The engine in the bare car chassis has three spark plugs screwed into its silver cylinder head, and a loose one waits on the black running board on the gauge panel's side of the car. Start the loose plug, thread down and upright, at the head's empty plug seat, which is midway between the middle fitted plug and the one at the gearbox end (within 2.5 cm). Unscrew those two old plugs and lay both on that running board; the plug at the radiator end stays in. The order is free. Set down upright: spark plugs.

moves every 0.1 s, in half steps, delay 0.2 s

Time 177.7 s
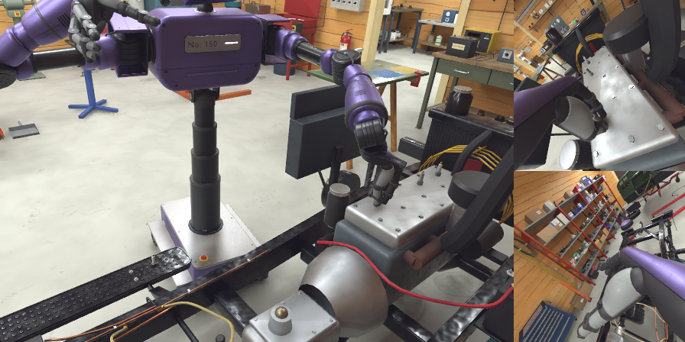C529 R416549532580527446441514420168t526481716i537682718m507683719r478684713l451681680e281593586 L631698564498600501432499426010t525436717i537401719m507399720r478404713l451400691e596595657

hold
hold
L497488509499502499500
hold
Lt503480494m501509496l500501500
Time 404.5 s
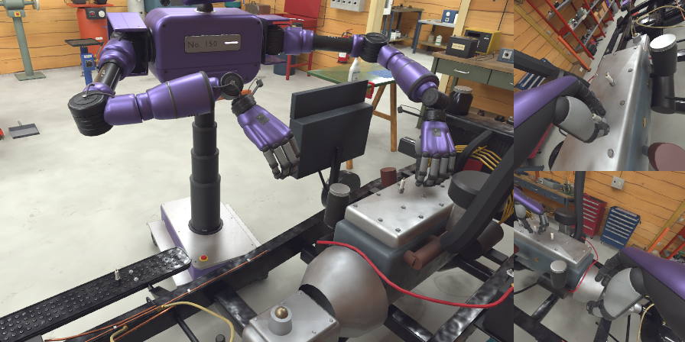C529 R535667571525595519570496428066t526536718i537628720m507628719r478629712l452632691e374617554 L687699612501600500522500598026t526444718i536392719m507392720r478392712l452388691e649593751

L496500502501542501500e482530393
L496500502503526500500
L497498503503512500500
hold
hold
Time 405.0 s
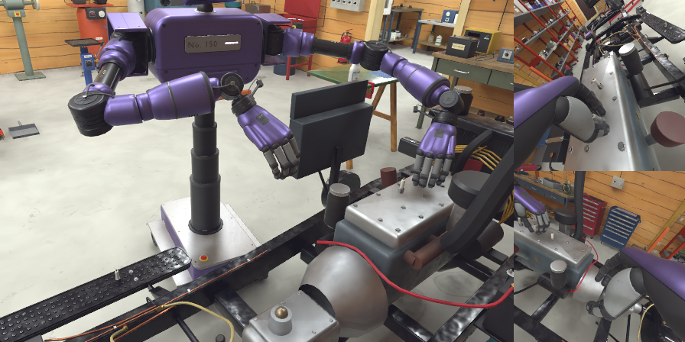C529 R535667571524595519570497429066t526536718i537628720m507628719r478629712l452632691e374618554 L686699612500600499553501585026t526444718i536392719m507392720r478392712l452388691e648598739

hold
L497498503501494499500t500494500i500505500m500506500r500504500l500504500
L497496503501488499500
L497496503500484500500t500494500i500505500m500506500r500504500l500504500
L500496503500482500500t500494500i500505500m500506500r500504500l500504500
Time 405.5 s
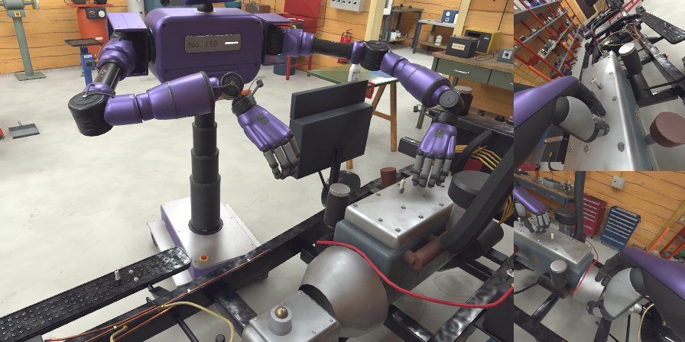C529 R535667571524595519570497429066t526536718i537628720m507628719r478629712l452632691e374617554 L686699612500600501549499587018t526440718i536396720m507396720r478395712l452391691e648597740

L499496501497472500500t500500499i500505500m500506499r500504500l500504500
L497496500497460500500i500506500m501501499r500504500l500504500e502490515
L497496503499454499500t500496499i500501500m501503499r500506500l500506500
L497496503499452499500t501487497i500503498m501505498r500507500l500507500
L497496503496454499500t502480495i500507497m500508497
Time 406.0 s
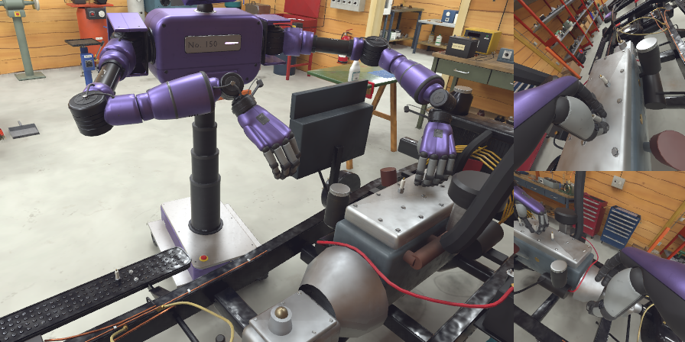C529 R535667571524595520570497429066t526536718i537628720m507628719r478629712l452632691e374618554 L686699611500600501524499597013t526440718i536401720m507399720r478400712l452396691e649594748

L497496503496460499500t502475492i499511496m500509496
L497496503499464499500e499476480
L497496500500466500500m501510496
L497496500500468500500
L499496501501468499500
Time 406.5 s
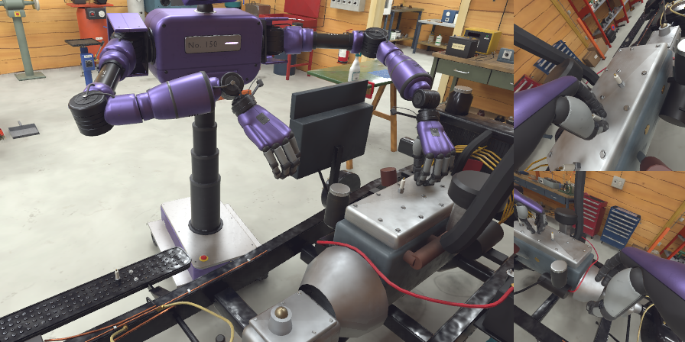C529 R535668571524595519570497429066t526536718i537628720m507628719r478629712l452632691e374618554 L686699611499600500480500598009t527436718i536402719m506400720r478406712l452402691e649584757

L497496500501468499500e499500463
L497496500501466499500
L497496500501464499500
L497496500501462499500
L497498500501456499500e499518445
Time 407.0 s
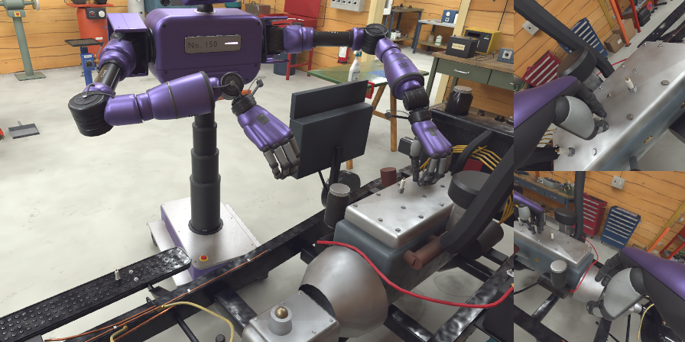C529 R535667571524595519570497429066t526536718i537628720m507628719r478629712l452632691e374618554 L686699611499600500449500586009t527436717i536401719m507399720r478406712l452402691e649581756

L499498499501448499500
L500496500503440500500
L501496499503434500500
L501498499506422500500
L501496499506412500500e475504348
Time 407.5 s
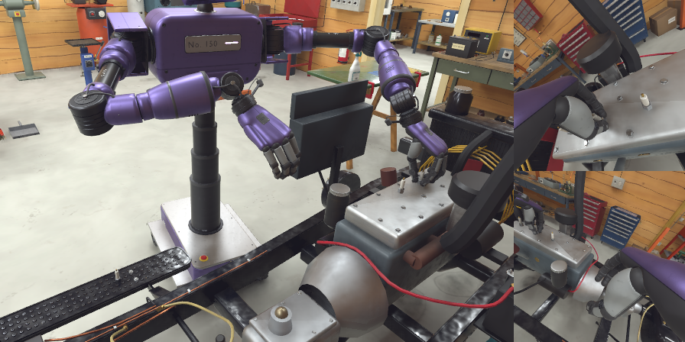C529 R535668571524595519570497428066t526536718i537628720m507628719r478629712l452632691e374617554 L686699610499600498412500548009t527436718i536402719m507400720r478406712l452402691e649583748

L503496497506404500500
L504496498506400500500e451520323
L503496500508404500500
L501496501508410500500
L500498503506418500500e429542347
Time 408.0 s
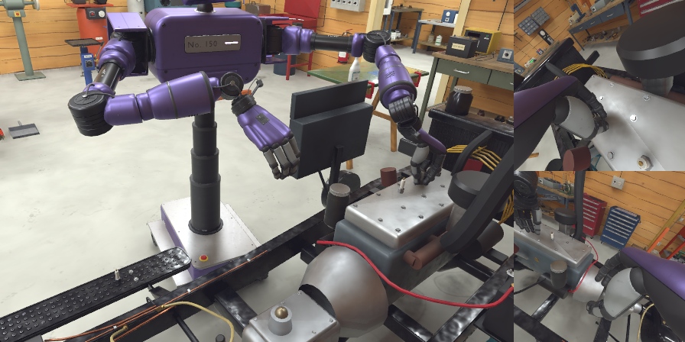C529 R535667571525595519570496428066t526536718i537628720m507628719r478629712l452632691e374617554 L687699610499600497405498468009t527436718i536402719m507400720r478406712l452403691e644584723

L500498503504426498500
L499496504504436498500
L499496504504444498500e416554379
L497492509503454500500
L496488507501466499500
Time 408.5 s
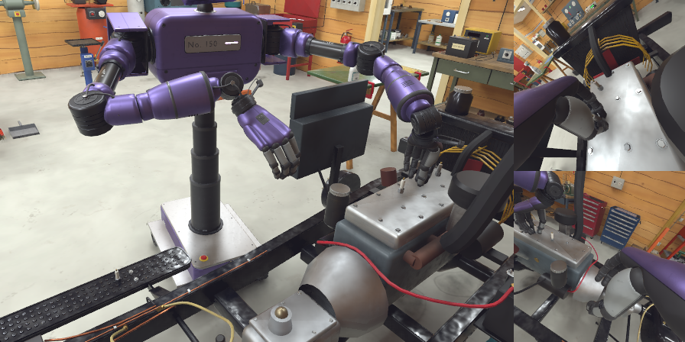C529 R535667571524595519570496428066t526536718i537628720m507628719r478629712l452632691e374617554 L688699610499600500455499411009t526436718i536402719m507399721r478406712l452403691e628593690

L495488509501480499500
Lt502478493m501511495
L495488509500500497500
hold
L495488509t501479493m501510495
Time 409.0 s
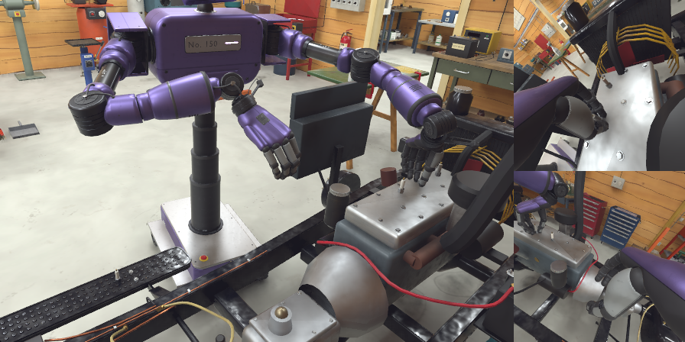C529 R535668571524595519570497429066t526536718i537628720m507628719r478629712l452632691e374617554 L688699610499600500472500404009t527436718i536402719m507399721r478406712l452403691e622596682

L496490507500504500500t500490497i500505498m500505498
L496496507500510500500t500501500i500499500m500499500
L497496506500520500500t500502500i500498500m500498500r500498500l500498500
L496498504500530500500t500503500i500497500m500497500r500496500l500496500
L496498502499540501500t500503500i500496500m500496500r500495500l500495500
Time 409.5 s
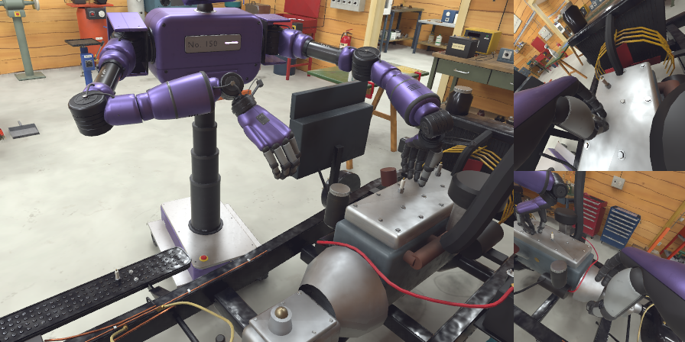C529 R535667571524595519570497429066t526536718i537628720m507628719r478629712l452632691e374617554 L688698610500600500464500407013t527438718i537400719m507398721r478406712l452402691e626595686

L496498502499552501500t499506499i500493500m500493499r500487500l500488500e518486522
L497498503500560503500t499505500m500495499l500489500
L496496502500568503500
L496498502499576501500e532486563
L494498503497588503500t500499500m500501499
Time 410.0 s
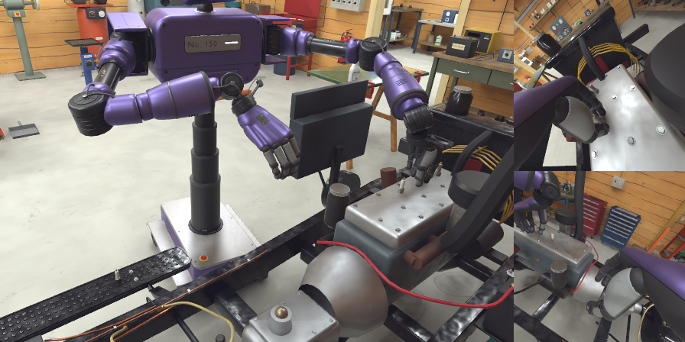C529 R535667571524595520570497429066t526536718i537628720m507628719r478629712l452632691e374617554 L688698610501600501422501437027t526445718i537393719m507391720r478392712l452388691e636586703

L495498506499598504500e539488599
L495494506497602503500e534490605
L493496507496598504500e528502605
L493498507496588504500e520514593
L497498506494580503500e513512572
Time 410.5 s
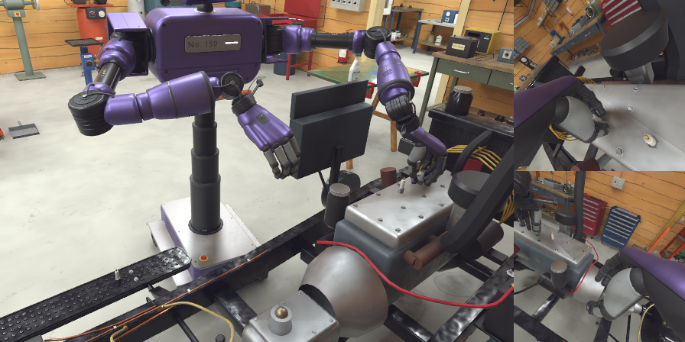C529 R535667571524595519570497429066t526536718i537628720m507628719r478629712l452632691e374617554 L686699610501600503403500525025t526444718i537393719m507392719r478392712l452388691e647580735

L500496506494570503500
Re507506501 L499494507493562504500e504506531
L499494507493552504500
L500494506493544502500e500506503
L502496504494540500500
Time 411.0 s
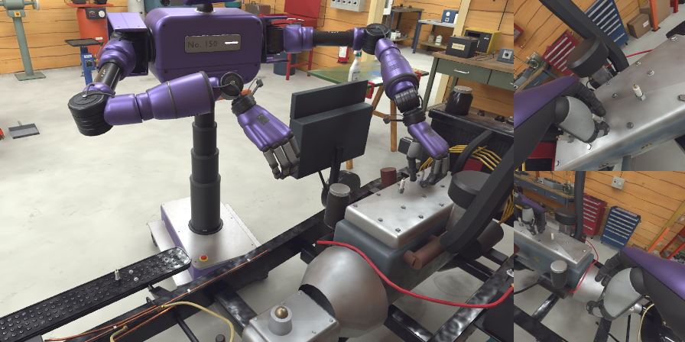C529 R535667571524595519570497429066t526536718i537628720m507628719r478629712l452632691e374617554 L686699611500600503440498580025t526444718i537393719m507392719r478392712l452388691e649580753

L502496504496536502500
L502496504496534502500
L502496504499532501500
L503498506499532501500
L500496503497532503500
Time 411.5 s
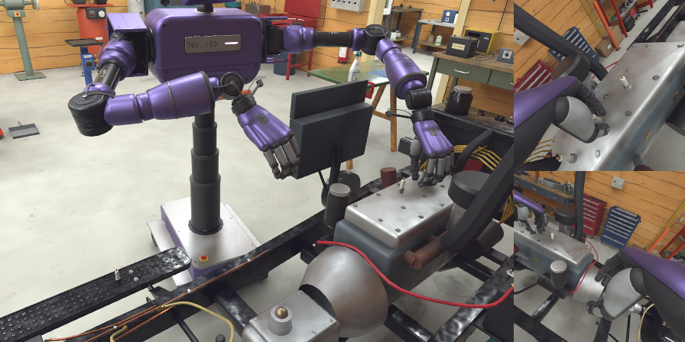C529 R535667571524595519570496428066t526536718i537628720m507628719r478629712l452632691e374618554 L686699611501600501470499596025t526444718i537393719m507392719r478392712l452388691e649582757

L499498504497534503500e499536460
L502498504499536501500
L502498504499540501500
L499500504499544501500
L500500503499548501500
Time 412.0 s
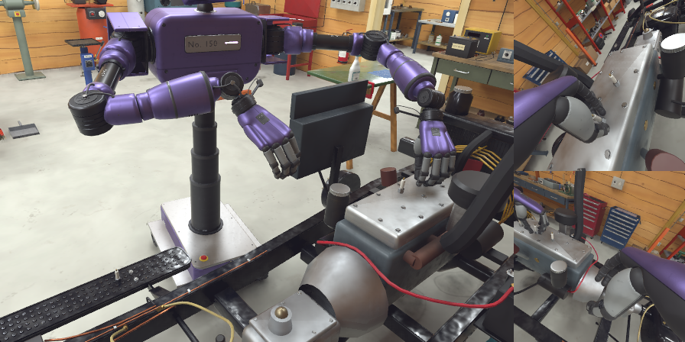C529 R535667571525595519570496428066t526536718i537628720m507628719r478629712l452632691e374617554 L686698612501600501510499599025t526444718i537393719m507392719r478392712l452388691e649591754

L500498503500552503500e486536392
L497498503503544503500
L497498500501532501500
L496500502503516500500
L497498503
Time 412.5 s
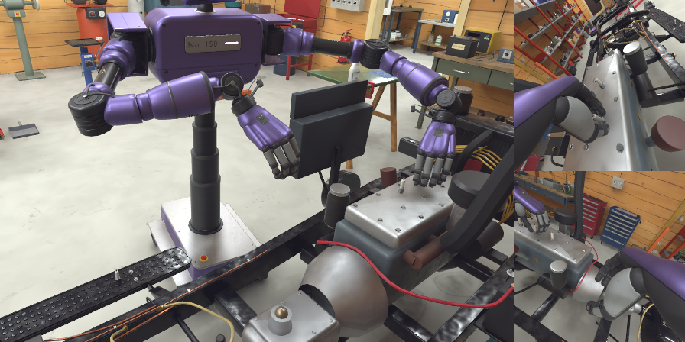C529 R535668571524595519570496428066t526536718i537628720m507628719r478629712l452632691e374617554 L687698612500600499551501586025t526444718i537393719m507392719r478392712l452388691e648597741

L497496503503498500500
hold
L499498501
hold
L497498503500498500500t500495500i500505500m500504500r500504500l500504500
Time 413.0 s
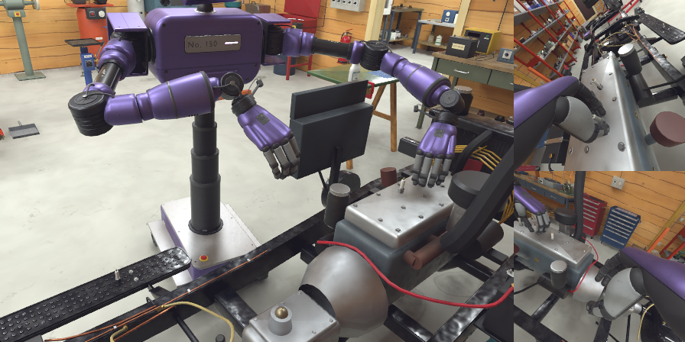C529 R535667571524595519570497429066t526536718i537628720m507628719r478629712l452632691e374617554 L686698612500600500553500585025t526444718i537393719m507392719r478392712l452388691e648597739

L496496502500494500500
L499496501500488500500t500495500i500505500m500504500r500504500l500504500
L500496503500484500500t500499500i500505500m500504500r500504500l500504500
L499496504499476499500i500505500m500504500r500504500l500504500
L497496503499466499500t500501500i500505500m500505500r500504500l500504500
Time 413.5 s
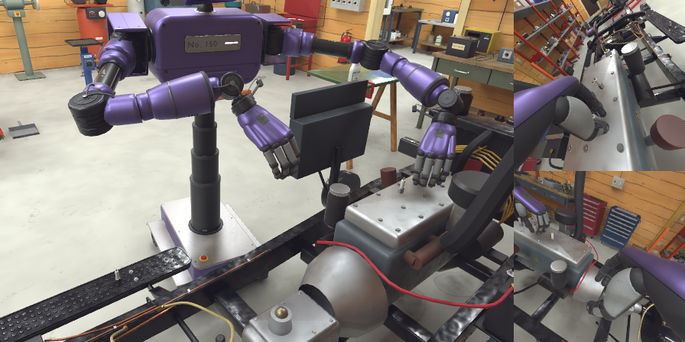C529 R535667571524595519570497429066t526536718i537628720m507628719r478629712l452632691e374617554 L686699612500600501546499589016t527440718i537399719m507397719r478396712l452393691e648597742

L497496503499458499500t500496499i500501499m501500500r500506500l500506500
L499496501499452499500t501488497i500505498m501502499e502482513
L499498504497452500500t502480494i499508497m501504498
L497494503496458499500t502479493i499511496m500506497
L499496501497462500500t502479493i499512496m500507497r500501500l500501500e499480486
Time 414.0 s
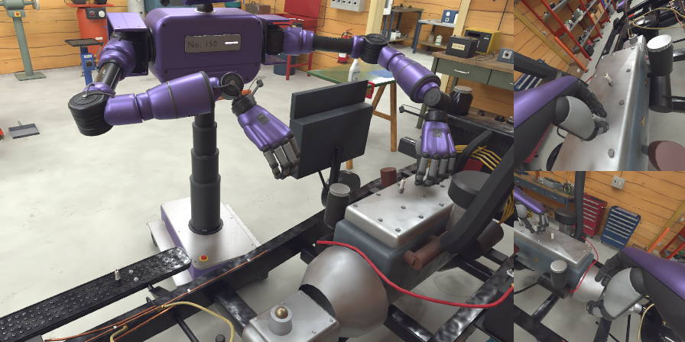C529 R535667571524595519570497429066t526536718i537628720m507628719r478629712l452632691e374617554 L686699611500600502507498600011t527437717i537402719m507398719r478404712l451400691e649590754

L497496500499464499500
L497496500500466497500t501480494
L499496501501468499500
L499496501500470500500e499496466
L499496501501468499500
